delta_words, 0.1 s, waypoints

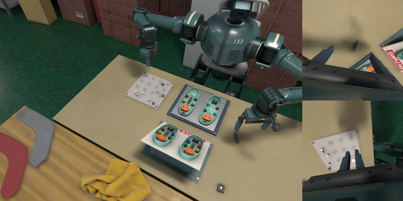R -17 780 913, 1 100 0, 50 -1 87, 15. L 425 777 479, 0 100 1, -100 0 -5, 110. Base. Camera 897, -1 77 63, 100 1 0

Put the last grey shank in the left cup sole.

R right 0 tipaway 0 L left 10 down 30 away 10 tipaway 1 ccw 1 tipleft 1 close 42 B500500500
